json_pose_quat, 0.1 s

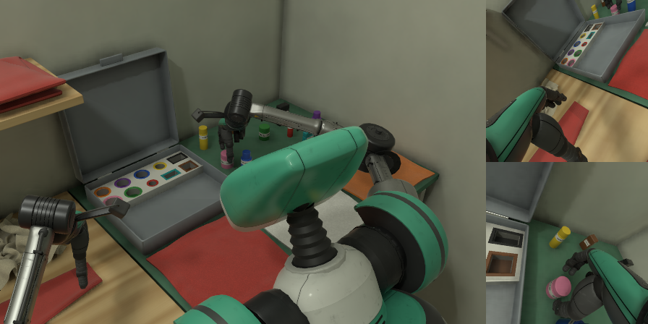R 705 -240 47, 0 1 -100, 88 -48 0, 54, tips 15 12 124, 24 81 126, 6 82 125, -10 40 66, -22 39 60. L 490 273 131, -1 0 -100, -92 40 1, 96, tips 15 12 123, 21 -106 124, 4 -106 125, -13 -107 122, -28 -104 102. Base. Camera -194 457 789, 63 -53 -56, -64 -77 0
{"right": {"position": [0.705, -0.240, 0.047], "rotation": [0.003, -0.860, -0.510, -0.002], "gripper": 0.054, "thumb": [0.015, 0.012, 0.124], "index": [0.024, 0.081, 0.126], "middle": [0.006, 0.082, 0.125], "ring": [-0.010, 0.040, 0.066], "little": [-0.022, 0.039, 0.060]}, "left": {"position": [0.490, 0.273, 0.131], "rotation": [0.003, 0.547, -0.837, -0.003], "gripper": 0.096, "thumb": [0.015, 0.012, 0.123], "index": [0.021, -0.106, 0.124], "middle": [0.004, -0.106, 0.125], "ring": [-0.013, -0.107, 0.122], "little": [-0.028, -0.104, 0.102]}, "base": [0.000, 0.000, 0.000]}

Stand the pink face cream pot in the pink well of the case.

{"right": {"position": [0.705, -0.240, 0.041], "middle": [0.007, 0.082, 0.125], "ring": [-0.010, 0.040, 0.065], "little": [-0.021, 0.038, 0.060]}}
